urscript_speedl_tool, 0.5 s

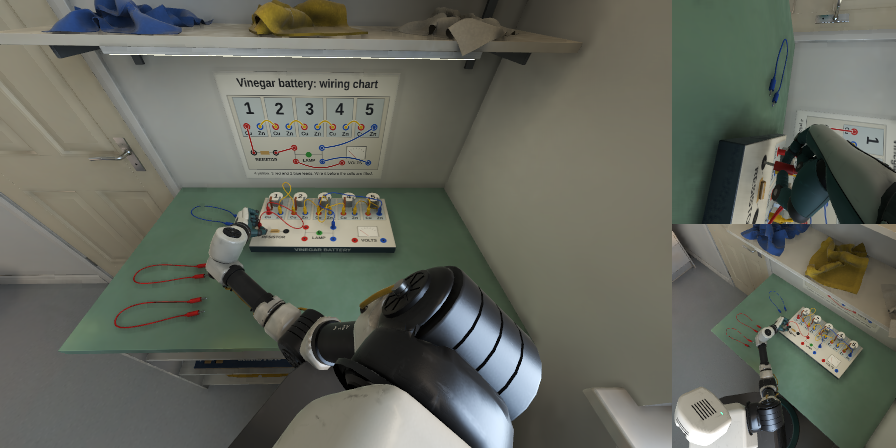R -245 566 539, 52 61 60, -72 -7 70, 2, tips 18 34 106, 18 57 108, 7 45 63, -10 43 56, -22 42 51. Base. Head -50 45. Camera 1483, 1 72 70, 100 -1 0

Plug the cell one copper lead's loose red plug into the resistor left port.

speedl(in_tool([-0.005, 0.008, 0.022, 0.00, 0.00, 0.00]), a=5)
rq_move(255)
set_thumb([0.000, 0.000, 0.000])
set_index([0.000, 0.000, 0.000])
set_middle([0.000, 0.000, 0.000])
set_ring([0.000, 0.000, 0.000])
set_little([0.000, 0.000, 0.000])
set_base([0.000, 0.000, 0.000])
set_head([0.00, 0.00])
